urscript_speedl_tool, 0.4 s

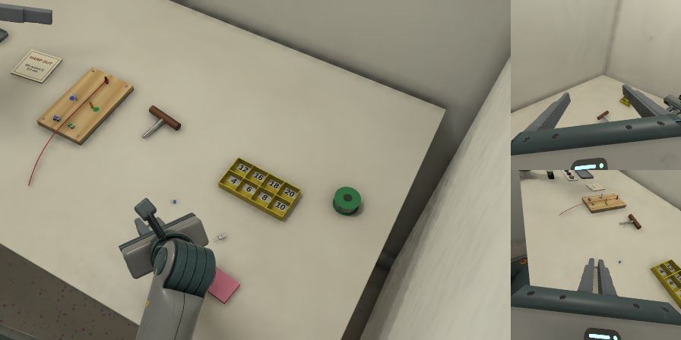R -172 860 483, -37 66 65, 87 0 50, 10. L -356 633 814, 97 23 12, 18 -28 -95, 128. Camera 1702, 3 82 58, 100 -3 0

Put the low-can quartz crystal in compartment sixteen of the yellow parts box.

speedl(in_tool([0.049, 0.144, -0.025, -0.51, 0.02, 0.44]), a=5) # right
rq_move(240) # right
speedl(in_tool([0.000, 0.000, 0.000, 0.00, 0.00, 0.00]), a=5) # left
rq_move(0) # left
